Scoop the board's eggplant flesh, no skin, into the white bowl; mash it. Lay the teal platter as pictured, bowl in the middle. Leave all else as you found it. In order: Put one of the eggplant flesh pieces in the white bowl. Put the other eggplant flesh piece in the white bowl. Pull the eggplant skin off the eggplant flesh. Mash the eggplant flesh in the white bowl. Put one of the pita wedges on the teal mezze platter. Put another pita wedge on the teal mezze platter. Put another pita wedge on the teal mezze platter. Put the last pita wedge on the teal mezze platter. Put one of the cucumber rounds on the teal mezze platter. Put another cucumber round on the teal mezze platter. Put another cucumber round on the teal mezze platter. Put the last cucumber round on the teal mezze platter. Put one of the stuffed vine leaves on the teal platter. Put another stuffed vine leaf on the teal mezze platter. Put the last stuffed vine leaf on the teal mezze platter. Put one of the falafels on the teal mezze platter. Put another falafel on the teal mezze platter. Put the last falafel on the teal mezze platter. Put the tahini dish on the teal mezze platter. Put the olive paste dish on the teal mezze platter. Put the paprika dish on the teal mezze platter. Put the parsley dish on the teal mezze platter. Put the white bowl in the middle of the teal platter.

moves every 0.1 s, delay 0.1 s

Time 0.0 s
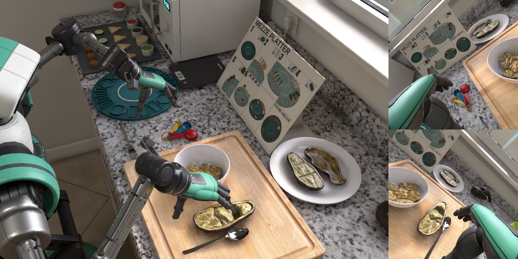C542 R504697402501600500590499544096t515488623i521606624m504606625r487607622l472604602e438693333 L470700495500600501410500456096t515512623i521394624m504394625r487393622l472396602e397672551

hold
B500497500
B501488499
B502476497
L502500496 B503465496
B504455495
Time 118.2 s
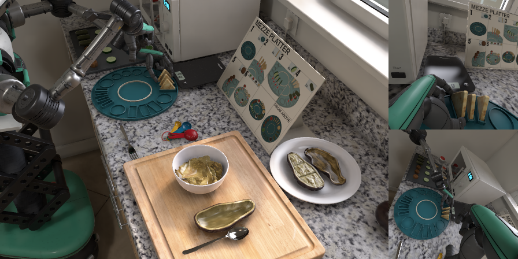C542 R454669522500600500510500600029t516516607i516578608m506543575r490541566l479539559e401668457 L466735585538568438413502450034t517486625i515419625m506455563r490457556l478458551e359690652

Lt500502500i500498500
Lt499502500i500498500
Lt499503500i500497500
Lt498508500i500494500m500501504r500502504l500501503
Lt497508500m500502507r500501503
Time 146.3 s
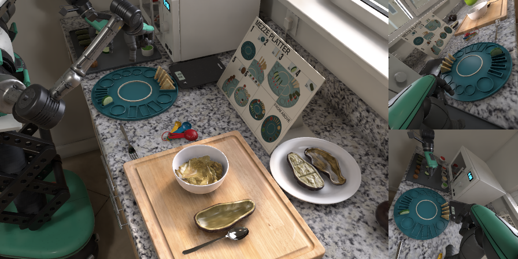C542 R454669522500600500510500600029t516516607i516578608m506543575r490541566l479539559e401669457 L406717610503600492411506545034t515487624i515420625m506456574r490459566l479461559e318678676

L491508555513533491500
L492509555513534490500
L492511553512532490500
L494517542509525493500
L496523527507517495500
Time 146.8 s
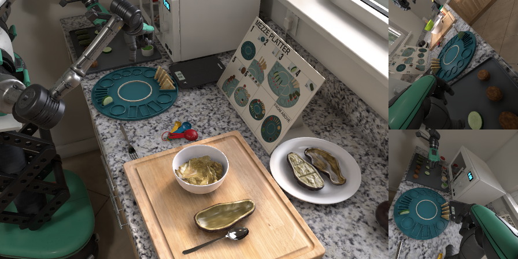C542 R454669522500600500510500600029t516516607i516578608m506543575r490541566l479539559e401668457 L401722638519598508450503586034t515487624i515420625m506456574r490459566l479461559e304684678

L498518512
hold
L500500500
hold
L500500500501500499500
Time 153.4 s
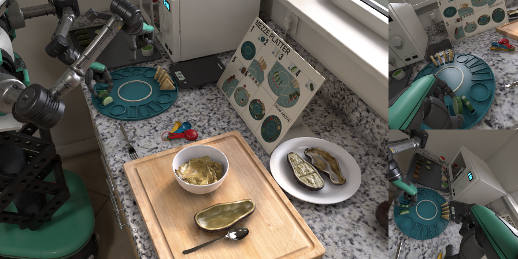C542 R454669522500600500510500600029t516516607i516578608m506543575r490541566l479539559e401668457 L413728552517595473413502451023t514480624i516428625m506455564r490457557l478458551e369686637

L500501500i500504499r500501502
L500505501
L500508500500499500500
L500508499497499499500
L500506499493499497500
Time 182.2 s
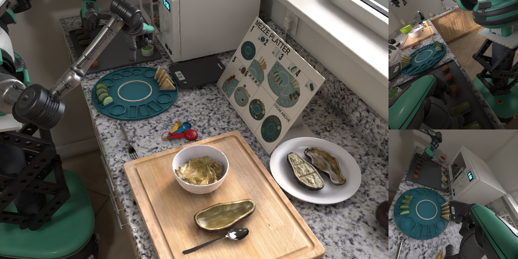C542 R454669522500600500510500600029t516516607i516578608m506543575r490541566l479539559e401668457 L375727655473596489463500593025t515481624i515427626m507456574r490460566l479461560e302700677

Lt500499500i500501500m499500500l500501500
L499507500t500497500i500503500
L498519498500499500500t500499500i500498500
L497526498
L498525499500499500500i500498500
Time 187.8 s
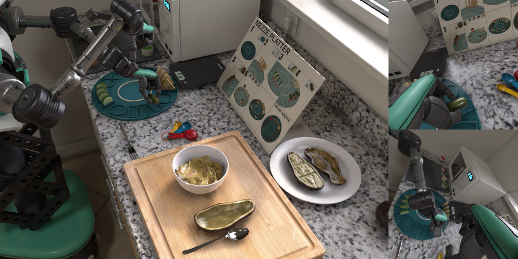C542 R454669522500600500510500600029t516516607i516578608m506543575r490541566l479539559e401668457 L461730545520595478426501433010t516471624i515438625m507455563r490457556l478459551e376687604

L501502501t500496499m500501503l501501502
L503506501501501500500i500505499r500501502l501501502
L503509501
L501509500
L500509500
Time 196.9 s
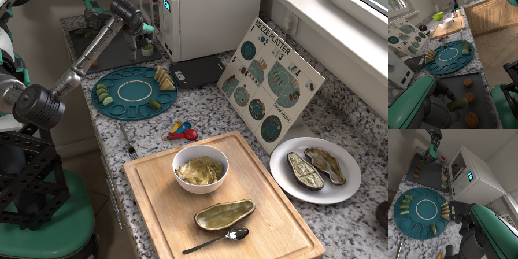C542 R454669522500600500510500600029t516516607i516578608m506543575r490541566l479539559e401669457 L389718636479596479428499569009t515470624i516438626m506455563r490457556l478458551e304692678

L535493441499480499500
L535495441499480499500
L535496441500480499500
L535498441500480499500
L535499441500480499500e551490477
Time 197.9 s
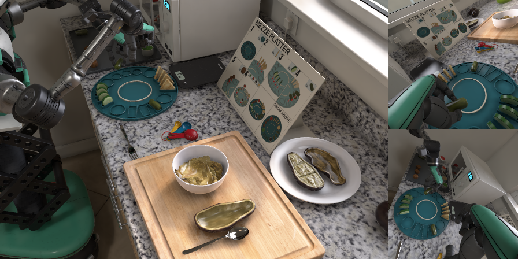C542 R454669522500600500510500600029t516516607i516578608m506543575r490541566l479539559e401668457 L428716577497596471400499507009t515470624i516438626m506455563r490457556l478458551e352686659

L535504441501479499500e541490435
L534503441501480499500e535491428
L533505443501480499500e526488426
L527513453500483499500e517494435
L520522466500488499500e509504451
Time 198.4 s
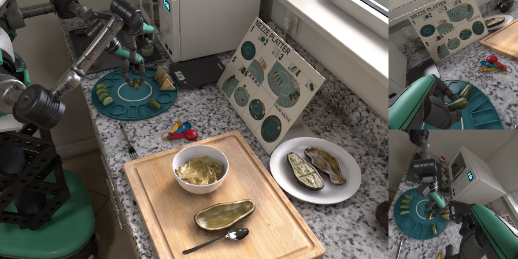C542 R454669522500600500510500600029t516516607i516578608m506543575r490541566l479539559e401669457 L447718548507596473404499472009t515470624i516438626m506455563r490457556l478458551e373680627

L511529483500493499500e504512474
L505530495e502513490
L501521501
hold
hold
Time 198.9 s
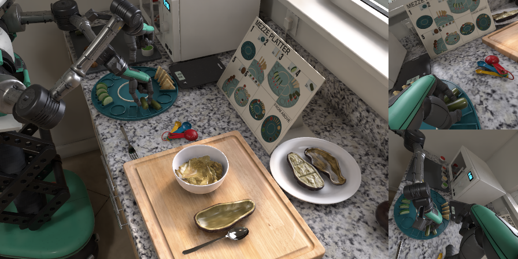C542 R454669522500600500510500600029t516516607i516578608m506543575r490541566l479539559e401669457 L453730539511596474408500461009t515470624i516438626m506455563r490457556l478458551e376684613

hold
L500505500
L500510501499501500500
L500513501
L500511501
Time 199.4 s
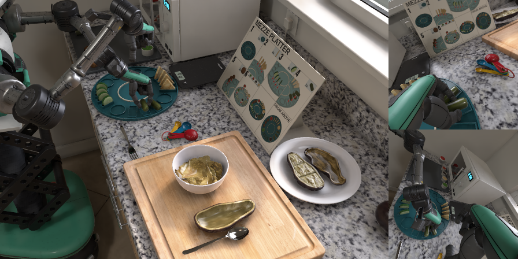C542 R454669522500600500510500600029t516516607i516578608m506543575r490541566l479539559e401669457 L453733539511596473408500462009t515470624i516438626m506455563r490457556l478458551e376685614

L499508500
hold
hold
hold
Lt501491498i501509497
Lt500497499i500503499
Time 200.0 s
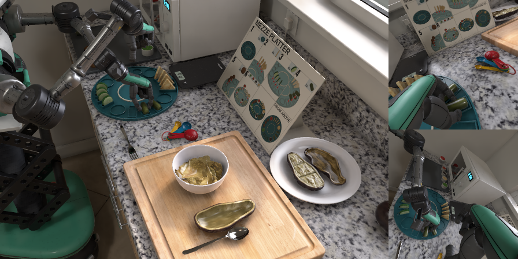C542 R454669522500600500510500600029t516516607i516578608m506543575r490541566l479539559e401669457 L453736540511596473408500462009t515470624i516438626m506455563r490457556l478458551e376687614

Lt500501500i500499500
Li500499500
Lt500502500i500498500
Lt500502500i500498500
Lt500506500i500493500m500500502r500501501l500501501
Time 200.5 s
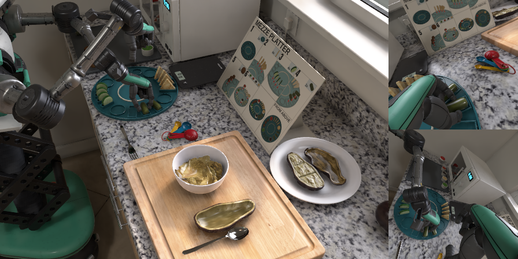C542 R454669522500600500510500600029t516516607i516578608m506543575r490541566l479539559e401669457 L453736539511596473408500462012t515472624i515436626m506455563r490457556l478458551e376687614

Lt500509500i500490500r500501502l500501504
Lt500507500i499492499m500501507r500502506l500501503
Lt500502500i499496499m500502508r500501504l501502506
Lt500502500i499497500m500501508r500503504l500500503
Lr500501505l500500503
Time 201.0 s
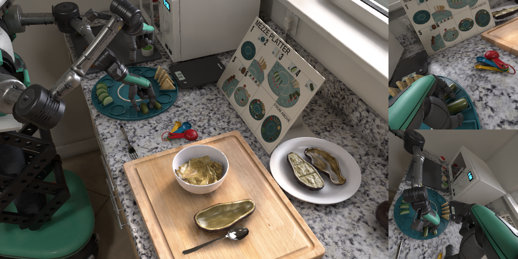C542 R454669522500600500510500600029t516516607i516578608m506543575r490541566l479539559e401669457 L453736539511596473408500462020t515478624i515429625m506457569r490459560l478460555e376687614

Ll500500502
Ll501501502
L500497501m500500501l501500501
L500481502500501500500t499502501r500500501l501500501
L497464506500502500500
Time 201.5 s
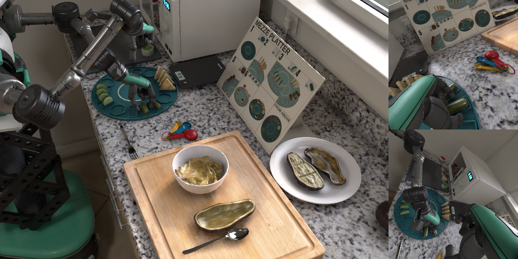C542 R454669522500600500510500600029t516516607i516578608m506543575r490541566l479539559e401669457 L453736539511596473408500462021t515478624i515428625m506457573r490460565l479461559e376687614

L486464524500508500500t500499500i500501500e494483534
L475475543500514500500e486489560
L469485558500518500500e476498575
L466490561500519500500e468503574
L466492562500520500500e461505569
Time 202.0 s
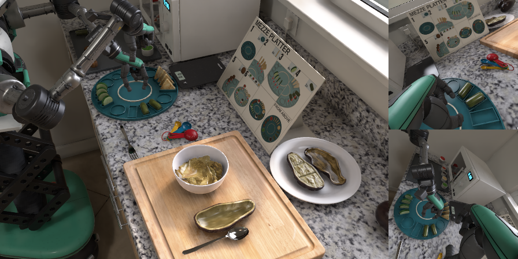C542 R454669521500600500510500600029t516516607i516578608m506543575r490541566l479539559e401668457 L444722554507596472402501478021t515478624i515428625m506457574r490460566l479461560e370682635

L465492560500520501500e455505562
L465492560500520501500e450506555
L465492561500520501500e447507548
L465493562500521501500e445509541
L466494561500521501500e446509533
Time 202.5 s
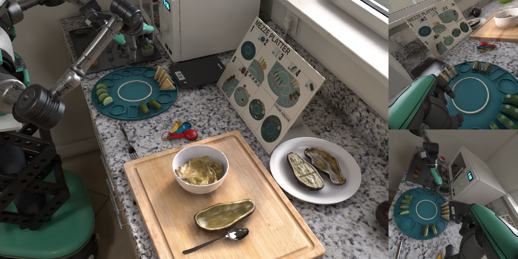C542 R454669521500600500510500600029t516516607i516578608m506543575r490541566l479539559e401668457 L425718584497596471401501512021t515478624i515428625m506457574r490460566l479461560e345684665

L466495561500520500500e446508526
L465498561500520500500e448507520
L465500561500520501500e451506515
L465501561500520501500e457504510
L466503561500520501500
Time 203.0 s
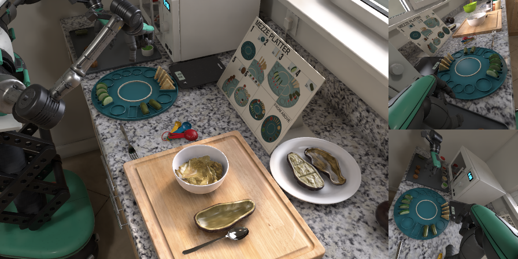C542 R454669522500600500510500600029t516516607i516578608m506543575r490541566l479539559e401668457 L405716615488596474411501545021t515478624i515428625m506457574r490460566l479461560e317688677

L466505561500520501500
L465506561500521501500
L465506561500521501500
L465506561500520501500
L465505560500520501500
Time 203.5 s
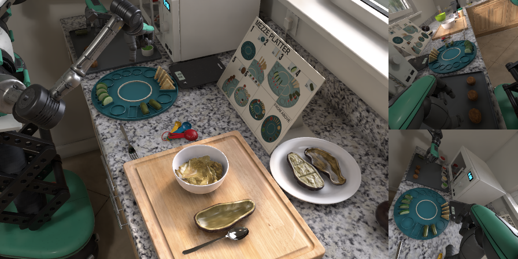C542 R454669522500600500510500600029t516516607i516578608m506543575r490541566l479539559e401669457 L385718648479596481435501576021t515478624i515428625m506457574r490460566l479461560e299690678

L465506560501520501500e494497500
L466507558501519501500e498497500
L473514546500515501500
L482522530500511501500
L492518514
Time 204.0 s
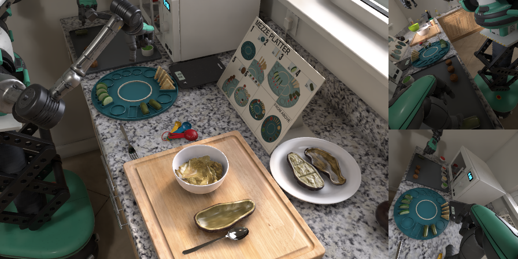C542 R454669522501600500510500600029t516516607i516578608m506543575r490541566l479539559e401668457 L368723675474596487460501592021t515478624i515428625m506457574r490460566l479461560e297690678

L498508505
hold
hold
L497512499501502500500
L495524500
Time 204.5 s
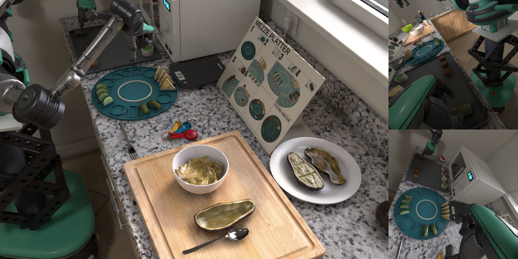C542 R454669522500600500510500600029t516516607i516578608m506543575r490541566l479539559e401668457 L367726677473596489463500593021t515478624i515428625m506457574r490460566l479461560e297690678

L495528500500502500500
L498523501
L499513500
L500504500
hold
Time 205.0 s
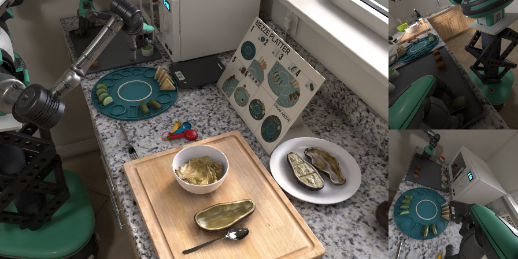C542 R454669522500600500510500600029t516516607i516578608m506543575r490541566l479539559e401668457 L365737677473596490466500594021t515478624i515428625m506457574r490460566l479461560e296692678

hold
Lt500496500i500505500
hold
Lt500496500i500505500
Lt500496500i500505500
Lt500496500i500505500
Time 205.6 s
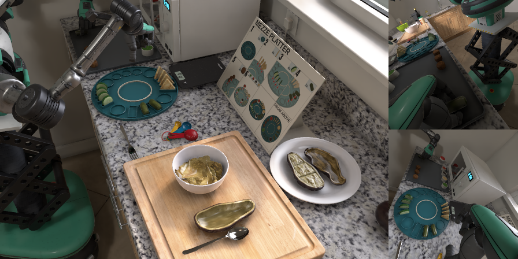C542 R454669522500600500510500600029t516516607i516578608m506543575r490541566l479539559e401668457 L365737677473596490466500594015t515475624i515432625m506457574r490460566l479461560e296692678

Lt500496500i500505500
Lt500496500i501506500
Lt500499499i500503499
Lt500495499i501507498m500500499r500500499l500500499
Lt500490497i501510496m500500497r500500497l500500497
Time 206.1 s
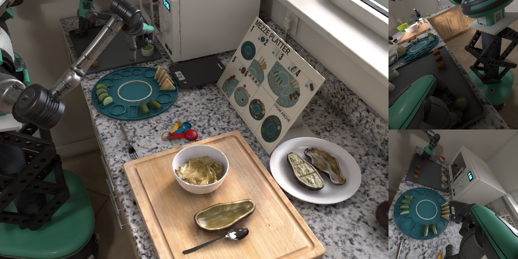C542 R454669522500600500510500600029t516516607i516578608m506543575r490541566l479539559e401668457 L365737677473596490466500594010t515472625i515437626m506457574r490460566l479461560e296692678

Lt501488497i502510497
Lt501488497i501510497m500500497r500500497
Lm500500497r500500497l501499498
Li501510497m500500497l501499498
Lm500500497r500500497l501499498
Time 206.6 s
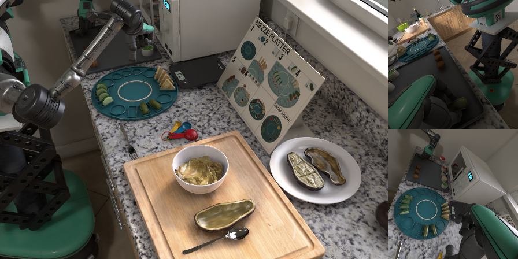C542 R454669522500600500510500600029t516516607i516578608m506543575r490541566l479539559e401668457 L365737677473596490466500594008t515470624i515438625m507457570r490460562l479460556e296692678

L500492500m500500497r500500497l500500498
L500478500
L501466495500499500500m500500497r500499497l500500498
L505461488500497500500
L512468475500494500500
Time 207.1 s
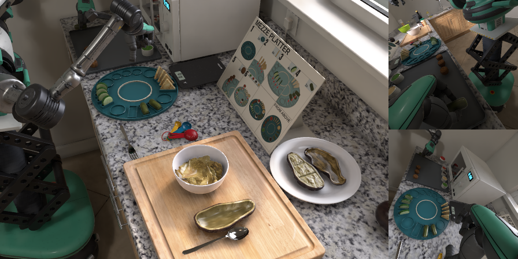C542 R454669522500600500510500600029t516516607i516578608m506543575r490541566l479539559e401668457 L365728676473596490465500594008t515470624i515438625m507456566r491460558l479460553e296691678

L522480459500489500500m500499498r499499499l500499499
L528489446499486501500e503498500
L529493441499485500500e505498500
L529494441499485500500m500499499r500498499l500499499e509499500
L529494441499484500500e515500500
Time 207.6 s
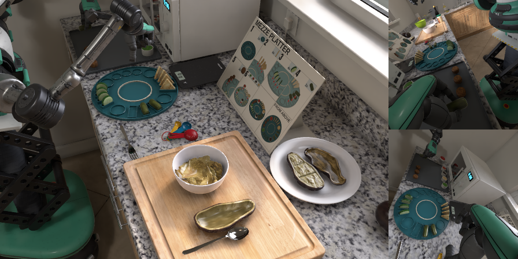C542 R454669522500600500510500600029t516516607i516578608m506543575r490541566l479539559e401668456 L378719653475596485446500584009t515470624i515438625m507455563r490459557l478459552e298689678

L530494441499484500500e519500500
L530494441499485499500
L530495441500485499500
L530494441500484499500
L530496440499484499500e536496493
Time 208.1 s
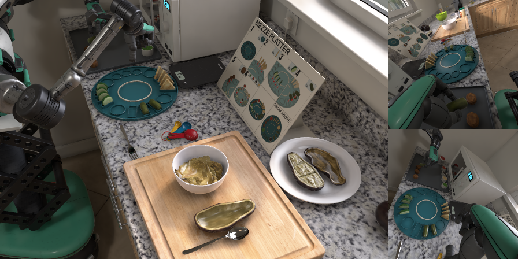C542 R454669522500600500510500600029t516516607i516578608m506543575r490541566l479539559e401668457 L396716620480596478424499565009t515470624i515438625m507455563r490457556l478458551e313690678

L530497440499484499500
L530499440500484499500
L529500440500485499500
L529501440500485499500e548490477
L530502440500484500500e548489473
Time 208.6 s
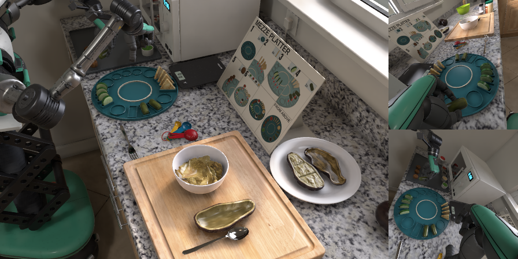C542 R454669522500600500510500600029t516516607i516578608m506543575r490541566l479539559e401668457 L411716593486596474411499545009t515470624i515438625m507455563r490457556l478458551e331687673

L530502440500484499500e548489467
L530503440500484499500e547489460
L530503440500484499500e545488454
L529504440500484499500e542490448
L529504441500484499500e537492445
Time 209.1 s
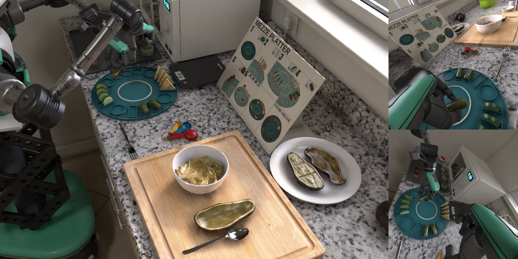C542 R454669522500600500510500600029t516516607i516578608m506543575r490541566l479539559e401668457 L428717563494596471402499519009t515470624i515438625m507455563r490457556l478458551e356681655

L530503440500484499500e533492438
L526509447500486499500e526496441
L520517459500489499500
L513526476500493499500
L506531490
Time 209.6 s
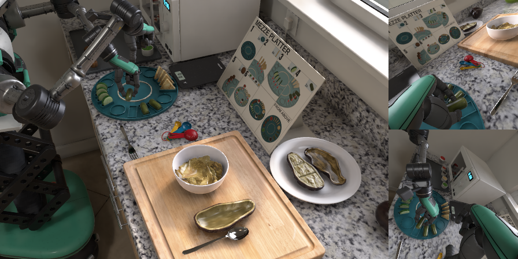C542 R454669521500600500510500600029t516516607i516578608m506543575r490541566l479539559e401668457 L441722538500596470400499496009t515470624i515438625m507455563r490457556l478458551e372679628

L502526499
L500513501
L500503500
hold
Lt502489497
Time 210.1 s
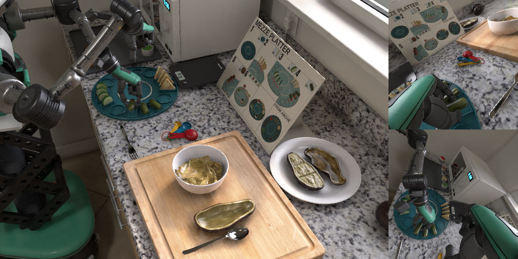C542 R454669522500600500510500600029t516516607i516578608m506543575r490541566l479539559e401668457 L442730537502595470400500495009t515470624i515438625m507455563r490457556l478458551e373684625

L500502501
L500505501
L500508501
L500509500501501500500
L500509500
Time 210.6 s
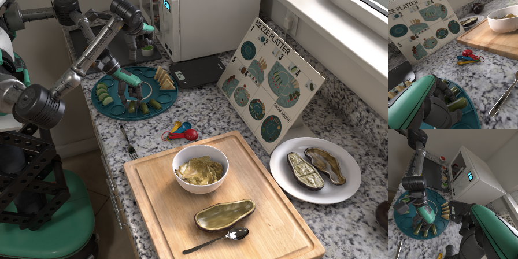C542 R454669522500600500510500600029t516516607i516578608m506543575r490541566l479539559e401668457 L442733537501596471400500495009t516470624i515438625m507455563r490457556l478458551e374685624

L500509500e500501500
L499507500
hold
hold
hold
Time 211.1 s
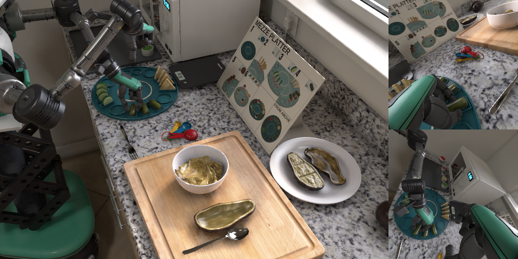C542 R454669522500600500510500600029t516516607i516578608m506543575r490541566l479539559e401669457 L442736537501596471400500496009t516470624i515438625m507455563r490457556l478458551e374686624

Lt500495499i501505499
Lt499500500i500501500
Lt500501500i500499500
Lt500501500i500498500
Lt501501500i500497500
Lt501502500i500497500
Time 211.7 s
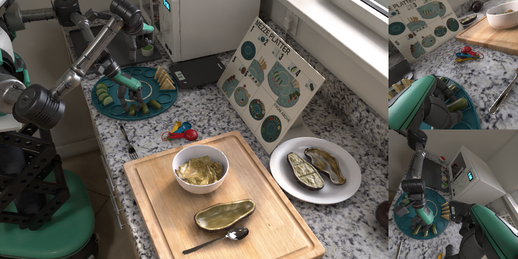C542 R454669522500600500510500600029t516516607i516578608m506543575r490541566l479539559e401669457 L442736537501596471400500496013t516472624i515435625m507455563r490457556l478458551e374686624

Lt500507500i500492500m500502503r500501504l501502502
L500500500t499508500m500502507l500501503
Lt499504500i500495500m500501508r500502507l501502506
Lm500500506l500501504
Lt499501500m499500505r500500503
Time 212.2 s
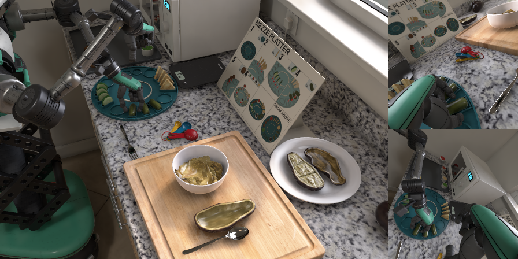C542 R454669522500600500510500600029t516516607i516578608m506543575r490541566l479539559e401669457 L442736537501596471400500496019t516478624i516430625m507457570r490459562l479460555e374686624

Li499497500r500500502l500500502
Lr500500502
hold
L500493501t498502501i499497501r500500502l500500501
L500480501m500500501r500501501
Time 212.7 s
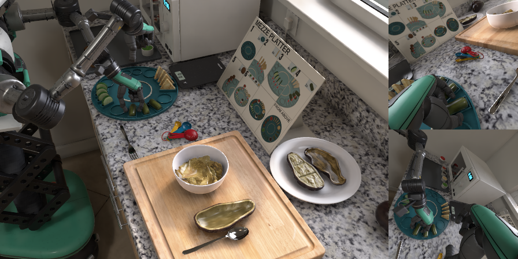C542 R454669522500600500510500600029t516516607i516578608m506543575r490541566l479539559e401669457 L442736537501596471400500496019t515477624i515429625m506457573r490459565l478460558e374686624

L496469507500503500500t500501500
L488466519501509500500t501499500i500501500l501501501
L480470535501516499500e484488544
L473478546502521499500i500502500e477493554
L469485553502524499500e470501558
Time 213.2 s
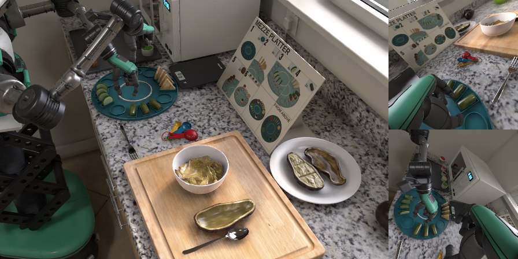C542 R454669521500600500510500600029t516516607i516578608m506543575r490541566l479539559e401669457 L436722547498596473401501511022t515478625i515427626m506457574r490460566l479461559e370681634

L467487555502525500500e466506554
L467489555502526500500e463508549
L466493554502526499500e461511544
L467496554502526499500e461513538
L467499555502526499500e460513532
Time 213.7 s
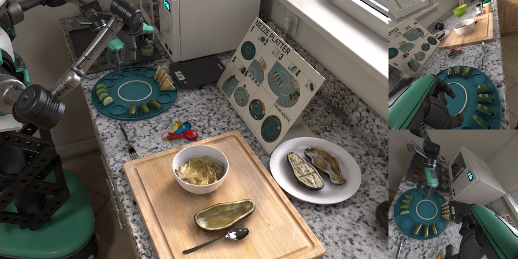C542 R454669522500600500510500600029t516516607i516578608m506543575r490541566l479539559e401669457 L418717574489597480415502552021t515478625i515428626m506457574r490460566l479461559e351683660

L467502555502526499500
L466505555502526499500
L466508555502526499500
L466508555502526499500
L471513547502522499500e469505512
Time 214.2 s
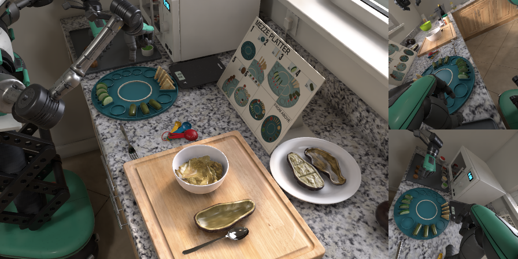C542 R454669522500600500510500600029t516516607i516578608m506543575r490541566l479539559e401668456 L400719601486598489446501584021t515478625i515428626m506457574r490460566l479461559e330690673

L480521532501515500500
L490521517501509501500
L496512507
hold
hold
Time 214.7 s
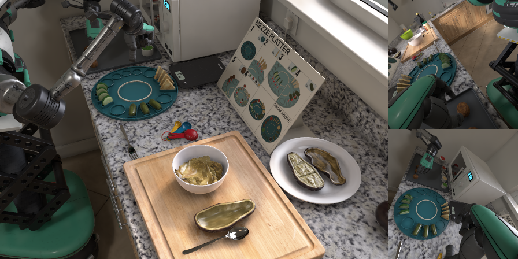C542 R454669522500600500510500600029t516516607i516578608m506543575r490541566l479539559e401669457 L392726613484599493463500593021t515478625i515428626m506457574r490460566l479461559e320693676

hold
L500500500t500504500i500496500
Lt500506500i500495500
hold
hold
hold
